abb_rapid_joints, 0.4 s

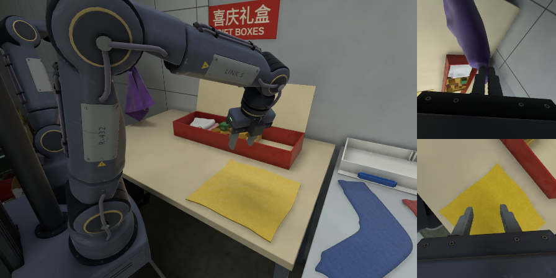R joints 13 6 -3 96 6 70 -84, 429 -292 160, 17 38 -91, 91 -41 0, 48. L joints -9 2 -36 71 12 74 82, 466 429 319, 57 -20 -80, 77 47 43, 5. Torso joints 364. Base. Camera -6 -614 433, 62 65 -44, 72 -70 -3
T_ROB_R: MoveAbsJ [12.5,5.9,-2.6,95.6,6.0,69.7,-84.2], vmax, fine, tool0;
T_ROB_R: g_MoveTo 48.0;
T_ROB_L: MoveAbsJ [-8.8,2.0,-35.8,70.6,12.0,74.1,82.2], vmax, fine, tool0;
T_ROB_L: g_MoveTo 4.8;
Set_torso [364.2];
Set_base [0.0,0.0,0.0];

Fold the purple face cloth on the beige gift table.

T_ROB_L: MoveAbsJ [-7.8,1.0,-36.5,69.1,17.6,76.5,95.0], vmax, fine, tool0;
T_ROB_L: g_MoveTo 3.1;
Set_base [0.0,0.1,0.0];
